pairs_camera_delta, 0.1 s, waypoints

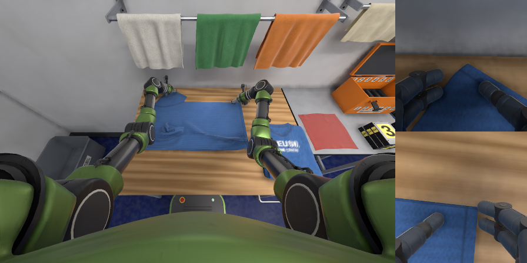R 291 -207 933, 2 4 100, 98 -19 -1, 40, tips 0 -29 145, 12 28 147, -12 28 147. L -218 -308 991, -11 -21 97, 99 7 13, 42, tips 0 30 146, 12 -29 147, -12 -29 147. Base. Head 0 60. Camera 1553, 0 -50 -87

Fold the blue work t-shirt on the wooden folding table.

R: position x=-2 y=+2 z=+7 grip=+1 thumb thumb_x=+0 thumb_y=+0 thumb_z=+0 index index_x=+0 index_y=+0 index_z=+0 middle middle_x=+0 middle_y=+0 middle_z=+0 | L: position x=+0 y=+2 z=+5 rotation rx=+0.1 ry=-0.3 rz=+0.2 thumb thumb_x=+0 thumb_y=+0 thumb_z=+0 index index_x=+0 index_y=+0 index_z=+0 middle middle_x=+0 middle_y=+0 middle_z=+0 | base forward=+0 left=+0 turn_left=+0.0 | head pan=+0.8 tilt=-0.4
